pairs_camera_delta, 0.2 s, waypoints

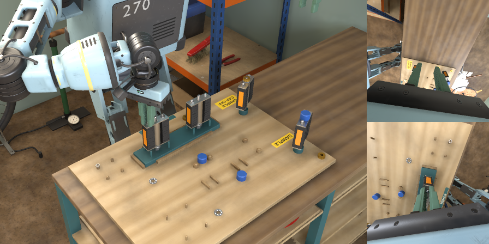R -93 -4 1226, 0 77 64, -89 -29 35, 9. L 349 -326 1312, 0 77 64, 62 50 -60, 32. Base. Camera 1762, 0 -77 -64

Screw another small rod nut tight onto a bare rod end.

R: position x=+0 y=-1 z=+0 rotation rx=+0.1 ry=-0.1 rz=-0.1 grip=+10 | L: position x=+1 y=+1 z=+0 rotation rx=-0.2 ry=+0.4 rz=-0.4 | base forward=+0 left=+1 turn_left=+0.0
